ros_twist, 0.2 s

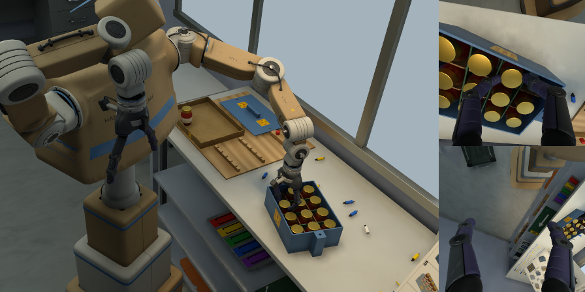R 266 -222 510, 0 0 -100, 0 100 0, 126, tips 0 -74 146, 0 74 147. L 455 313 83, 0 0 -100, -96 26 0, 34, tips 0 25 146, 0 -25 146. Base. Camera 868 -888 1222, -40 70 -59, 84 54 7

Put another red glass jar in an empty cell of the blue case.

right_twist: {linear: {x: -0.002, y: 0.000, z: 0.000}, angular: {x: 0.00, y: 0.00, z: 0.00}}
right_gripper: {position: 0.126}
right_thumb: {thumb_x: 0.000, thumb_y: 0.000, thumb_z: 0.000}
right_index: {index_x: 0.000, index_y: 0.000, index_z: 0.000}
left_twist: {linear: {x: -0.001, y: 0.001, z: -0.002}, angular: {x: 0.00, y: 0.00, z: 0.00}}
left_gripper: {position: 0.019}
left_thumb: {thumb_x: 0.000, thumb_y: 0.000, thumb_z: 0.000}
left_index: {index_x: 0.000, index_y: 0.000, index_z: 0.000}
cmd_vel: {linear: {x: 0.000, y: 0.000}, angular: {z: 0.00}}
